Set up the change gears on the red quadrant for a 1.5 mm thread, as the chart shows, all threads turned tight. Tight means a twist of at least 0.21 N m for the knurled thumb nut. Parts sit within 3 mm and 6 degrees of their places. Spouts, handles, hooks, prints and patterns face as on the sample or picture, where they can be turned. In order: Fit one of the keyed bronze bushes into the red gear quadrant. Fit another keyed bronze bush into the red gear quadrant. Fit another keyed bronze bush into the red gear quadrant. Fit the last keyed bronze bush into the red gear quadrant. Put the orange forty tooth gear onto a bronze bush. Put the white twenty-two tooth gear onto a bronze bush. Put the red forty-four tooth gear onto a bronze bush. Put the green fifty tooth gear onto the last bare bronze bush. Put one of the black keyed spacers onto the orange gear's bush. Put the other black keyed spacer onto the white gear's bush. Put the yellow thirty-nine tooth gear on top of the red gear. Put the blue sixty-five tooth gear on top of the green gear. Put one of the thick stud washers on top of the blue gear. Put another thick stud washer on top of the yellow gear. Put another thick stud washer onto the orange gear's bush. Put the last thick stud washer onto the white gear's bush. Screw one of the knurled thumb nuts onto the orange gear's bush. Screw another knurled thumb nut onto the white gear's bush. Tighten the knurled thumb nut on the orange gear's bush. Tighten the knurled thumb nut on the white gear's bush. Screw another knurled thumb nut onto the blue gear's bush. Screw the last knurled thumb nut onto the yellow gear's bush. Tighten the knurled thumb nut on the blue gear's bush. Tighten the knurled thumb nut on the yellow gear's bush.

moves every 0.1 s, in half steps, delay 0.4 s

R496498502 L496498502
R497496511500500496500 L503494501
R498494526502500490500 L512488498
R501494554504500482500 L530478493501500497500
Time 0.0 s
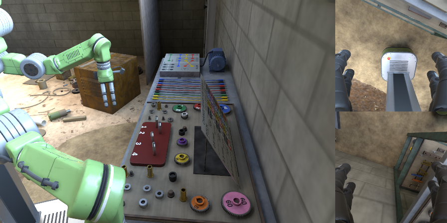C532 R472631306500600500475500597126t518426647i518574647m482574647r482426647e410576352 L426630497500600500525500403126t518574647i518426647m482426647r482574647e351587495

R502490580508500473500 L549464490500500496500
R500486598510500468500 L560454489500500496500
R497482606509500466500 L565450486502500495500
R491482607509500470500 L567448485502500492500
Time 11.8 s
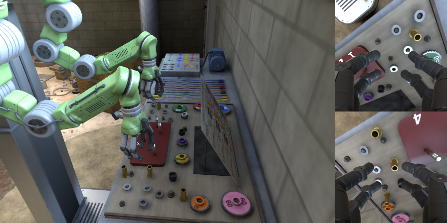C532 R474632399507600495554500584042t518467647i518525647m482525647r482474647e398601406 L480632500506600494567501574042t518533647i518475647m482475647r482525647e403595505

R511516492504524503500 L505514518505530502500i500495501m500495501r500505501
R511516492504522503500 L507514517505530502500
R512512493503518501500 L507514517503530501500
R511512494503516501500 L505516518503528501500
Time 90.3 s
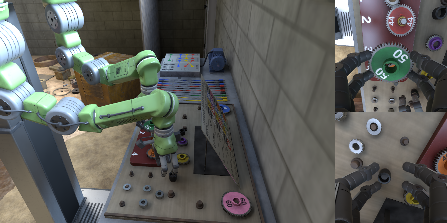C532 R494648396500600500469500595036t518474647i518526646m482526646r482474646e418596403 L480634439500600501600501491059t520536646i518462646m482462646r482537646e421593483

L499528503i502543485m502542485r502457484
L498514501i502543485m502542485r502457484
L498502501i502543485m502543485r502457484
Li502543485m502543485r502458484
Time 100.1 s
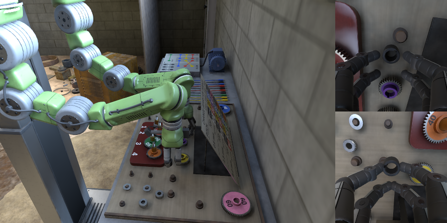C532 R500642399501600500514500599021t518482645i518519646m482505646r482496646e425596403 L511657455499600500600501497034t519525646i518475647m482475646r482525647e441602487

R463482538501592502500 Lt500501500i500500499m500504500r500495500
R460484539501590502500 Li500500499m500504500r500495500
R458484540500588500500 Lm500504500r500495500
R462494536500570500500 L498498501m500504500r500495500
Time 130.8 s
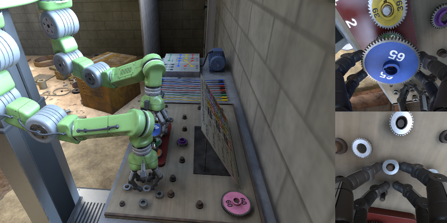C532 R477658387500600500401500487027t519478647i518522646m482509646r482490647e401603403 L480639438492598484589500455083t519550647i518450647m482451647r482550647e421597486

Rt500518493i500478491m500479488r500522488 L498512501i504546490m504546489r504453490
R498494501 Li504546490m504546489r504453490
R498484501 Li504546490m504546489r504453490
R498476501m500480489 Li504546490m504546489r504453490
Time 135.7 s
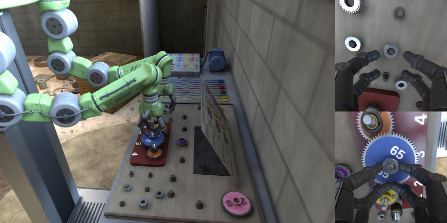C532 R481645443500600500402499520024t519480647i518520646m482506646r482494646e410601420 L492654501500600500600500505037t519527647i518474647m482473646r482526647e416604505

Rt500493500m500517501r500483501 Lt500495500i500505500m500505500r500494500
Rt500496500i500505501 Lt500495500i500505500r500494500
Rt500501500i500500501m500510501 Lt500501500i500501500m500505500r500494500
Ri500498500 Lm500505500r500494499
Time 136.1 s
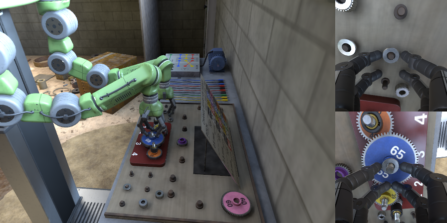C532 R481645443500600500402500520029t519477647i518522646m482508646r482491646e410601420 L492658501500600500600500505028t519522647i518478647m482478646r482522647e416606505

Lr500494499
Lm500505500r500495499
Rm500501500 Lm500505500r500496500
Lm500505500r500496500
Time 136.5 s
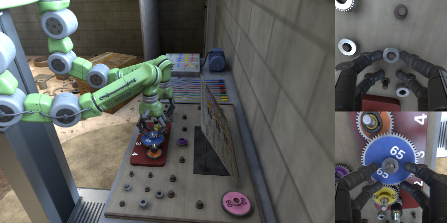C532 R481645443500600500402500520039t519473647i518528647m482524647r482476647e410601420 L492658501500600500600500505026t519521647i518479647m482483646r482515647e416606505

Lm500505500r500496501
Lm500505500r500496500
Lm500505500r500496500
Lt500497499i500505499m500503499r500496499
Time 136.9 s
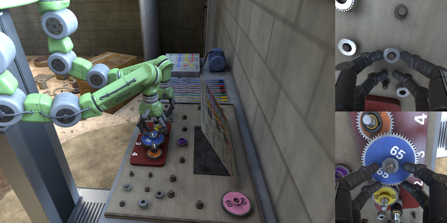C532 R481645443500600500402500520036t519474647i518526646m482525647r482475647e410601420 L492658501500600500600500505027t519522647i518479647m482488647r482510646e416606505

Lt500490497i500514495m500511494r500488494
Lt500485494i500522491m500519489r500480489
R497496499 Lt500483494i500524490m500521488r500478487
R497480499
R496466497r500499500 Lt500484494
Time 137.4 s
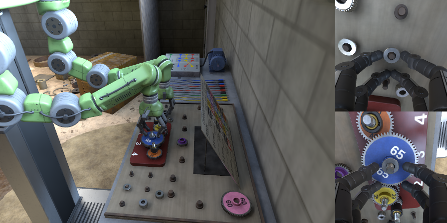C532 R481645443500600500402500520036t519474647i518526646m482526647r482475647e410601420 L492658501500600500600500505026t519522647i518479647m482493647r482506647e416606505

R493460490499504498500
R484464479500510500500
R470478452500522500500e470484477 Le502502499
R454494427500536500500e448492466 Le502504499
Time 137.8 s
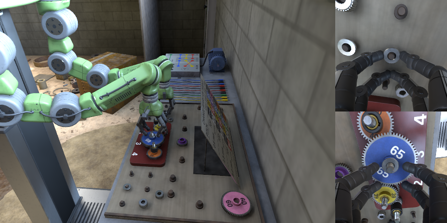C532 R481643443500600500402500520036t519474647i518526646m482526647r482475647e410600420 L492658501500600500600500505022t519519646i518481646m482494646r482504646e416606505

R444506412500550500500 L497498499502500499500
R440512405498558501500
R446516402499564503500
R452518401499568503500
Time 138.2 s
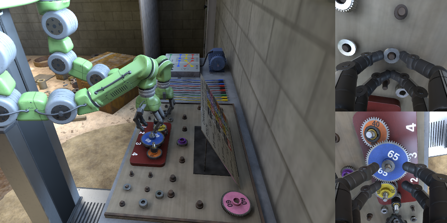C532 R478636438500600500404500529036t519474647i518526646m482526647r482474647e406596417 L492658501500600500600500505022t519519646i518481646m482494646r482504646e416607505

R462524398498568501500
R474530396498564501500e475514484 Le502502499
R493536397498558501500
R507538406498548501500
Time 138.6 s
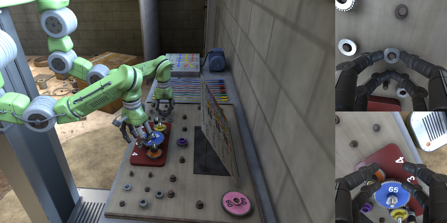C532 R466638419501600501423500564036t519474647i518526646m482526647r482474647e393599410 L492658501500600500600500505022t519519646i518481646m482494646r482504646e416607505

R514532429498534501500
R517522455500520500500
R509510479 L498488501
R501502493 L498478501
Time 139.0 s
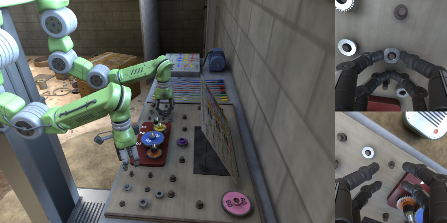C532 R461644397500600501461500592036t519474647i518526646m482526647r482474647e388603406 L492658501500600500600500505022t519519646i518481646m482494646r482504646e416607505

R498498501497500499500 L496472500
L496474500
R498498501 L498484501
L500494500
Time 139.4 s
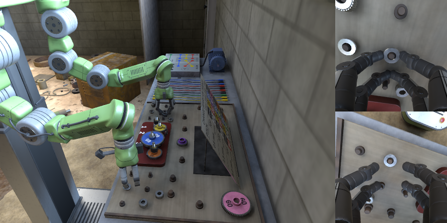C532 R464649386500600501477499597036t519474647i518526646m482526647r482474647e392606404 L492657501500600500600500505022t519519646i518481646m482494646r482504646e416607505

hold
hold
R498516501 L504492486500494500500
R498532501 L511484469500488500500
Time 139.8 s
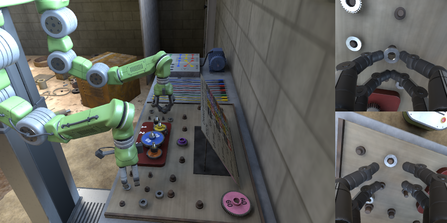C532 R464649386500600500477500597036t519474647i518526646m482526647r482474647e392606404 L492653501500600500600500505022t519519646i518481646m482494646r482504646e416605505

R498540501 L518474445500474500500
R499536498t500503500i500498501m500496500r500504500 L525466423500460500500
R499522498t500505500i500496501m500494500r500506500 L525460410500446500500
Rt500505500i500495500r500506499 L518458407499438498500
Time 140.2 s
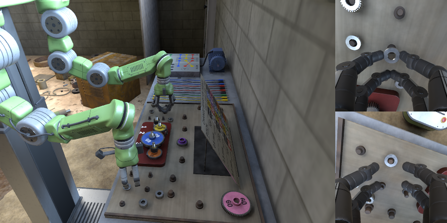C532 R464651386500600500477500597036t519474647i518526646m482526647r482474647e392607404 L493652500500600500600500507022t519519646i518481646m482494646r482504646e417605504

R496500502t500505500i500494500m500494500r500506500 L504458405499436498500
Rt500505500i500494500m500494500r500506500 L491458407497436499500
Rt500503500i500494500m500494500r500505500 L476464413498442501500
Rt500500499i500500499m500494500r500506500 L465472421498452501500
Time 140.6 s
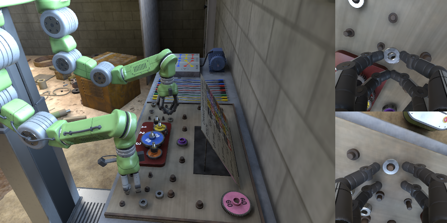C532 R465658386500600500477500597032t519476647i518525647m482523647r482477647e391610404 L498646485500600501594500534022t519519646i518481646m482494646r482504646e424602499

Rt500500499i500500499m500494500r500506500 L466484436500464500500
Rm500494499r500506499 L472496451500476500500
Rm500494500r500506500 L484506474498488501500
Rm500494500r500506500 L494512492
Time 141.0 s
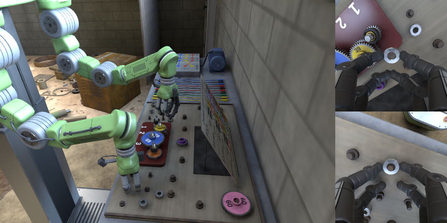C532 R464658386500600500477500597025t519480647i518521648m482516647r482483647e391610404 L497637465500600500569500573022t519519646i518481646m482494646r482504646e428599491

Rm500495500r500505500 L498516501
Rt500503499i500496498m500497498r500503498 L498514501499500498500
Rt500509497i500487496m500489494r500511494 L496518502
Rt500515495i500479492m500481489r500519489 L496520502
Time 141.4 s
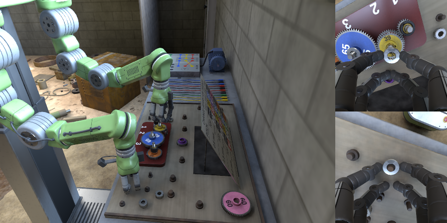C532 R464658386500600500477500597026t519479647i518522647m482510647r482490647e391610404 L491636454500600500553500585022t519519646i518481646m482494646r482504646e426599486

Rt500516494i500477491m500479488r500521488 L499522503
Rt500516494 L499522503
Rr500520489 L498514501
R498496501
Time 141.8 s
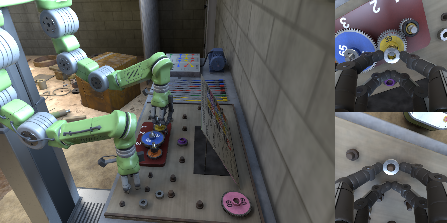C532 R464658386500600500477500597024t519480646i518520646m482506646r482494646e391610404 L491640454500600500553500585022t519519646i518481646m482494646r482504646e425602486

R498488501
R498478501
R498474501
R498474501
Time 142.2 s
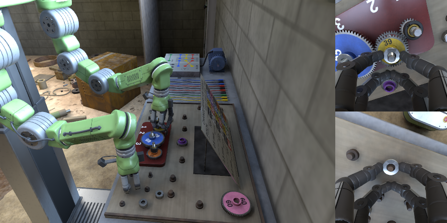C532 R464658386500600500477500597022t519481646i518519646m482505645r482495645e391610404 L491644454500600500553500585022t519519646i518481646m482494646r482504646e425605487

R498482501
hold
hold
hold
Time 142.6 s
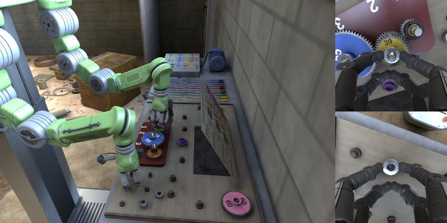C532 R464655386500600500477500597022t519481646i518519646m482505645r482495645e391609404 L491644454500600500553500585022t519519646i518482646m482494646r482504646e425605487

R502482504500508500500 L498500501t500491497i500512496m500511495r500489495
R506466511500522500500 L498502501t499500500i500501500m500501500r500499500
R521454534500546500500 Lt500501500i500499500m500499500r500501500
R536450560500568500500e536468508 Lt500501500i500499500m500499500r500501500e502502499
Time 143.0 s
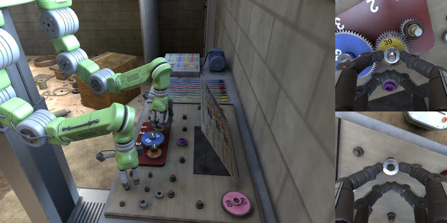C532 R464652386500600500477500597022t519481646i518519646m482505645r482495645e391608404 L491644454500600500553500585022t519519646i518481646m482494646r482504646e425605487

R547454577500584500500 L499500503t500502499i500498499m500498499r500502499
R549462580502592499500 L499496503t500502500i500497500m500498500r500502500
R549468580502592499500 L498482501t500508500i500491500m500487500r500513500
R546470578502586499500 L496464502t500503500i500497500r500513500
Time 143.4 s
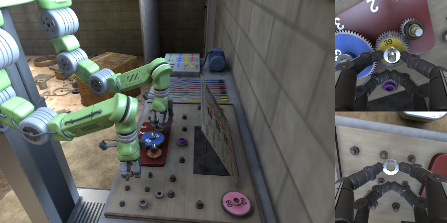C532 R468645391500600500502500600022t519481646i518519646m482505645r482495645e394606404 L491645454500600500553500585026t518521647i518480647m482492646r482506646e425605487

R538478568500566500500 L495450507t500506500i500494500m500485500r500516500
R532486556500546500500 L493446517t500502500i500498500r500511500
R519500535502528499500 L486460546t500501500i500499500
R507510517501512497500 L479480577t500497500i500501500
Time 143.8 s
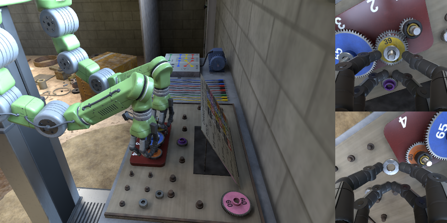C532 R478638408500600500563500578022t519481646i518519646m482505645r482495645e404602407 L491642454500600500553500585036t519526647i518475646m482486646r482513646e425605487

R500514504501504497500 L475498597
R498514501 L473508603t500498500
R497518499 L472514605
R498520501 L472516605
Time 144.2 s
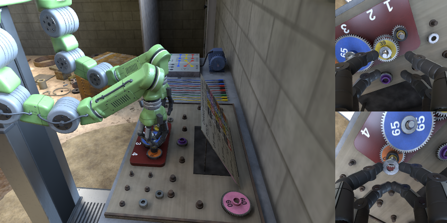C532 R485636418499600500583501555022t519481646i518519646m482505645r482495645e413601411 L490633461501600500553500585041t519529646i518472646m482474646r482525646e424599489

R499524498 L474518604
R497524499 L474524600
R497514499 L478540586
R498504501 L481554567
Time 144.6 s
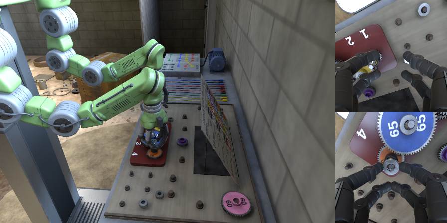C532 R485640418500600500584500554022t519481646i518519646m482505645r482495645e413604412 L484635483501600499553500585037t519526646i518473646m482474646r482526646e415600499

L490552537
L495542512
L498522501
hold
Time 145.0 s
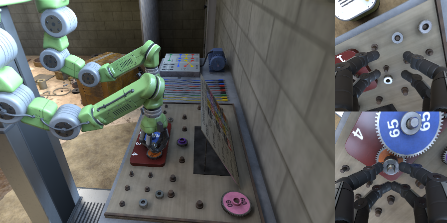C532 R485644418500600500584500554022t519481646i518519646m482505645r482495645e412608411 L479642503500600499553500585037t519526646i518473646m482474646r482526646e407604505

hold
L497500499
R497498499
hold
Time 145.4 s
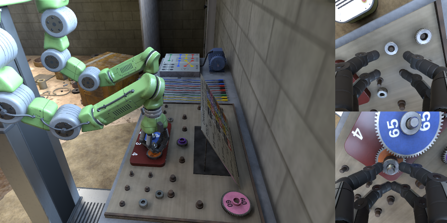C532 R485644418500600500584500554022t519481646i518519646m482505645r482495645e412608411 L479649506500600500553500585037t519526646i518473646m482474646r482526646e405610506

Rt500512495i500484494m500485492r500515492 L497500499
R497500499t500504499i500494499m500495498r500505498 L497514499
R497502499t500499500i500501500m500501500r500499500 L497530499
Rt500499500i500501500m500501500r500499500 L498538501
Rt500498500i500501500m500502500r500498500 L498536501t500498500i500502500m500502500r500498500
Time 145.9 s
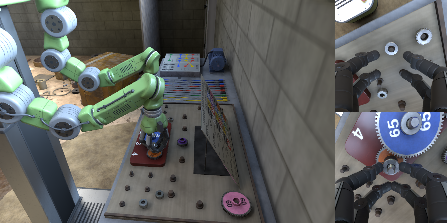C532 R485644418500600500584500555022t519481646i518519646m482505645r482495645e412608411 L479650506500600500553500585037t519526646i518473646m482474646r482526646e405610506

Rt500498500i500502500m500502500r500498500 L497522499t500495500i500505500m500504500r500496500
Rt500494500i500505500m500507500r500493500
Rt500492500i500508500m500516501r500484501 Lt500495500i500504500m500504500r500496500
Rt500495500i500505500m500516501r500484501 Lt500495500i500504500m500504500r500496500
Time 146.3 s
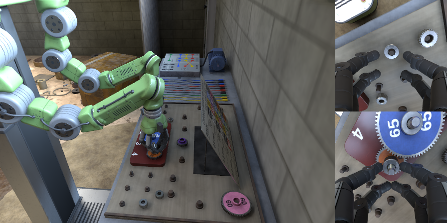C532 R485645418500600500584500554026t519480646i518521646m482507646r482493646e412608411 L478655506500600500553500585037t519526646i518473646m482474646r482526646e404613506

Rt500499500i500502500m500512501 Lt500495500i500504500r500496500
Rt500502500i500498500m500506500 Lt500501500i500499500m500504500r500496500
Rm500503500 Lt500501500m500504501r500496501
Rr500499500 Lr500496501
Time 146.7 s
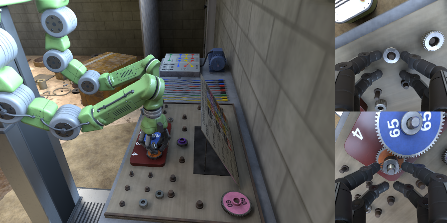C532 R485645418500600500584500554036t519474647i518526647m482513646r482486646e412608411 L478658506500600500553500585028t519521646i518478646m482478646r482522646e403614506

Lm500504500r500495500
Lm500505500r500494500
Lm500506500r500494500
Lm500505500r500494500
